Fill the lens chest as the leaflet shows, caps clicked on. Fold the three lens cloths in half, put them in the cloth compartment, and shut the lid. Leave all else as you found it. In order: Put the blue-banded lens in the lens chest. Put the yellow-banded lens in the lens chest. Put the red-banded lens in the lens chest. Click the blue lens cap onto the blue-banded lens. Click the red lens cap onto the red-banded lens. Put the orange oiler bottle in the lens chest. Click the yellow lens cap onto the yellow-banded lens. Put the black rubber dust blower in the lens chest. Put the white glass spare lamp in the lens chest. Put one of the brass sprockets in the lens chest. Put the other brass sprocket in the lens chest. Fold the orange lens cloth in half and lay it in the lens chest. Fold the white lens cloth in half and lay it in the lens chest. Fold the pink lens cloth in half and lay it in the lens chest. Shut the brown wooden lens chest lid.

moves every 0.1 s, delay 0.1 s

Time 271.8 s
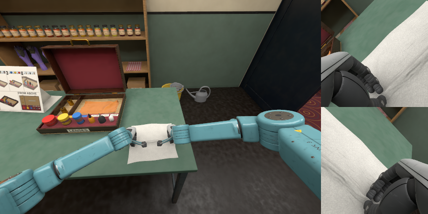C542 R517646345500600500492500600003t516539620i520554621m505559622e584568301 L467646341500600501508501400006t516464621i520449621m504436623e411593271 E495542

Rt501513495i500490497m500494499 Lm500505500
Rt502514495i500488496m500494499 Lt502484494i499512496m500505500
Rt502515495i500487496m500494499 Lt502482493i498514495m500505500
Rt502516494i499486495m500494499 Lt502481492i498515494m500505499
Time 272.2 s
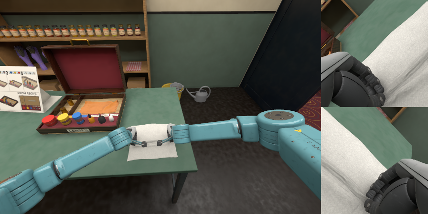C542 R517646345500600500492500600000t516540620i521554623m505555623e584568302 L467645341500600501508501400001t516462621i521450623m504443622e411593271 E495542

Rt502517493i499484494m500493498 Lt502480492i499516494m500505499
Rt502519492i499483493m500492497 Lt503478491i499517493m500505499
Rm500492497 Li498517493m500505499
Rt502519492 Lt503476490i499518492m500505498
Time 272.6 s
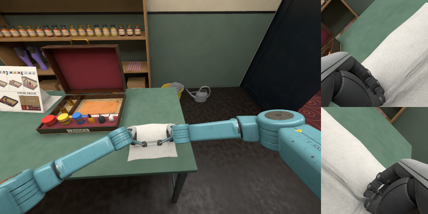C542 R517646345500600500492500600000t516541621i527551623m504553624e584568302 L468645341501600501508501400000t515463622i520452624m504446623e411593271 E495542

Ri492488495m501491497 Li499518491m500506498
Rt502519492
Ri494486493m501491496 Lt504480491i498517491
Rt505520492i500482492m500491496
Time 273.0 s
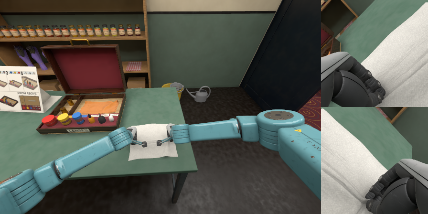C542 R516646345500600500492500600000t513541621i521552625m504552624e584568302 L468645341501600501508501400000t514458621i521453624m504447623e411593271 E495542

Li498518491m501506497
Rm501490496 Lt504480491m501506498
Rt505520491i498482491
Ri500481491 Lt504479491m500507497
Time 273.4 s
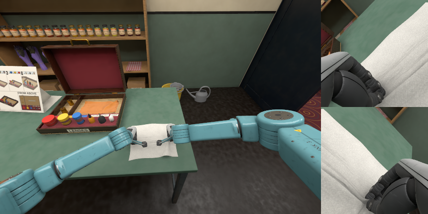C542 R516645345500600500492500600000t513542621i520551625m505552625e584568302 L468645341500600501508501400000t514458621i521453625m505447624e411593271 E495542

Li498519490
Rt505521491m500490495
R502504499 L497503500
R502502499 L497502500t505479490m501507497
R502499499i498481491 L497498500
R502494499m500489495 L497493499
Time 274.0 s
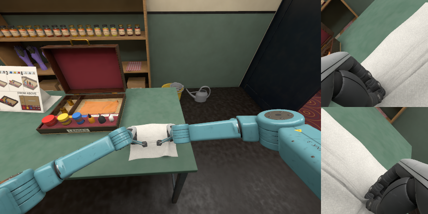C542 R517645345500600500492500600000t513542622i521551625m505552625e584568301 L468645341500600501508501400000t514457622i521453625m504448624e411593271 E495542

R502487500t505522490 L497488499
R501481501i497481491m500489494 L499483500m500507496
R500477500i497481491m500489494 L500478500t506479491
R500475499 L501475500
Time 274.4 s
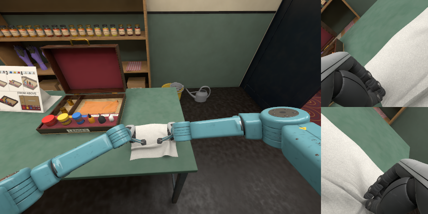C542 R517640345500600500492500600000t513541622i522551625m505551626e585565302 L467641341500600501508501400000t513457621i521453624m505450623e410591272 E495542

R501478500t505523489i497480490 L500478500
R500488500m501489494 L500488500t506479490i498516491m500506497
hold
Rt505524489
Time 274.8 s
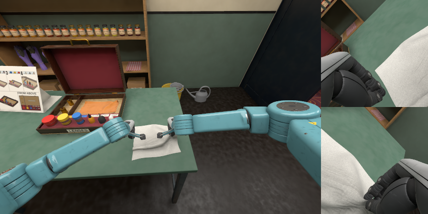C542 R517632345500600500492500600000t513541622i522550625m504551625e587561303 L467632341500600501508501400000t512456622i521453624m504450623e409589273 E495542

R500500500 L500500500t505484493i498513493m501505498
Lt504491496i499508496m500502499
Lt503497498i500502499m500497501
L501500499t501516503i501484503m500484503
L502501498t501532503i502468503m498471503
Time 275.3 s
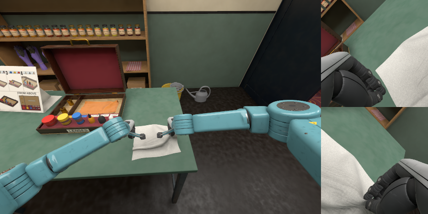C542 R517632345500600500492500600000t513541622i522550625m504551626e587561303 L467632341500600501508501400000t513456621i522451625m503447624e409589273 E495542

L503501497t501534502i501469501m501471500
L503501495i499482499m501481499
L504501494i498490498
L505501494t500503500
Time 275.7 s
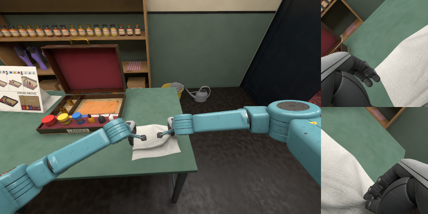C542 R517632345500600500492500600000t513541622i522550625m504551626e587561303 L468632339500600501508501400057t514490624i523420627m504417626e409590273 E495542

L506501493
L506502492t501499501i499499500
L505503492
L504504493
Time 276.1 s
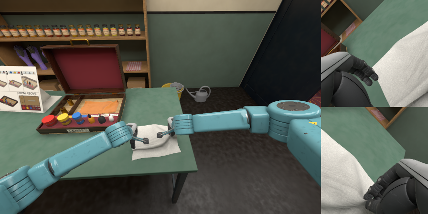C542 R517632345500600500492500600000t513541622i522550625m504551626e587561303 L471633336500600501508501400061t515491624i521415626m504415626e410591272 E495542

L504504493
L504505493
L503506494
L503507495
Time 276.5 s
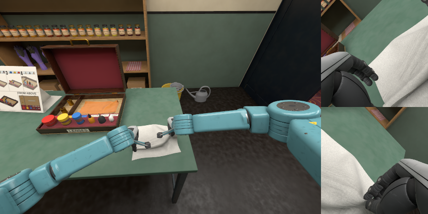C542 R517632345500600500492500600000t513541622i522550625m504551626e587561303 L472635333500600501508501400061t515490625i521415626m504415626e411592271 E495542

L502507496
L501508497
L501509498
L501509499
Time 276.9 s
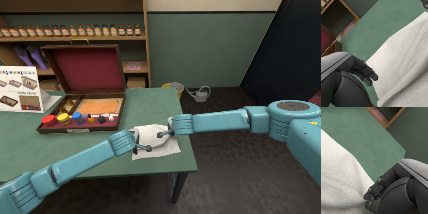C542 R517632345500600500492500600000t513541622i522550625m504551626e587561303 L473638332500600501508501400060t515490625i521415626m504415626e411594270 E495542

L500509499
L500509500
L500509500
L500507500
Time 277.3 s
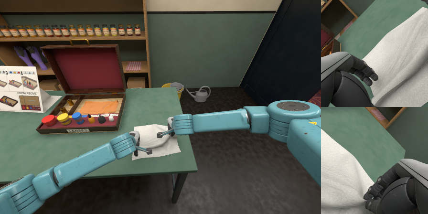C542 R517632345500600500492500600000t513541622i522550625m504551626e587561303 L473642331500600500508500400060t515490625i521415626m504415626e412595268 E495542

L500505500
L500504500
L500503500
hold
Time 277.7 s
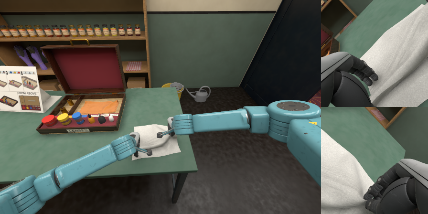C542 R517632345500600500492500600000t513541622i522550625m504551626e587561303 L473644331500600501508501400060t515490625i521415626m504415626e412596268 E495542

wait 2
L500501500
L500502500
L500503500
L501503500
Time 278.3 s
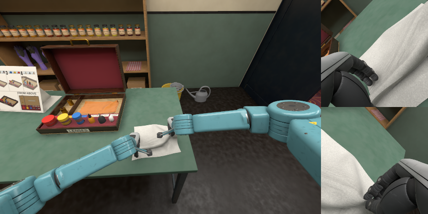C542 R517632345500600500492500600000t513541622i522550625m504551626e587561303 L473645331500600501508501400060t515490625i521415626m504415626e412596268 E495542

L501503500t500501500i500499500
L500504500t500497500i500501500m500501500
Lt501492500i500503500m500503500
L500504499t501489499i500505499m500503499
Lt501490499
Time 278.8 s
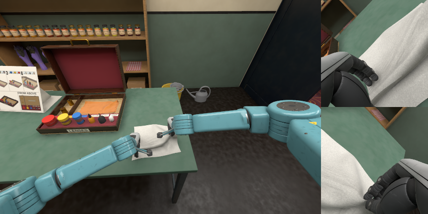C542 R517632345500600500492500600000t513541622i522550625m504551626e587561303 L473645332500600501508501400060t515490625i521417626m504416625e412596268 E495542

Lm501504500
Lt501493499i500501500
Lt501495500
Lm500503500
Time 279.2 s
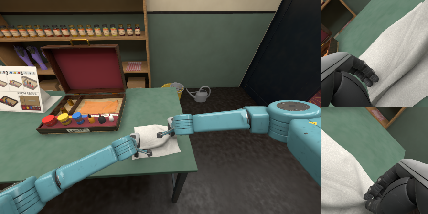C542 R517632345500600500492500600000t513541622i522550625m504551626e587561303 L473645332500600500508500400052t515486624i521420625m504419625e412596268 E495542

Lt501497500
Lt501498500i500499500m500502500
Lt501501500i500497500m500499500
L500504498t501503500i500496500m500497500
Lt501508500i500492500m500491500
Lt501505500i500497500m500495500
L500504497t501512500i500493500m500490500
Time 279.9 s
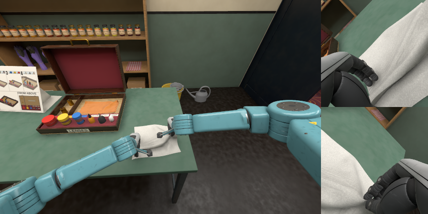C542 R517632345500600500492500600000t513541622i522550625m504551626e587561303 L473645331500600501508501400057t515487624i521414625m504416625e412596268 E495542

Lt501509501i500499500m500496501
L500504496t501516500i500494500m500491501
Lt501512500i500499500m500496501
L500504496t501518498i500494500m500491500
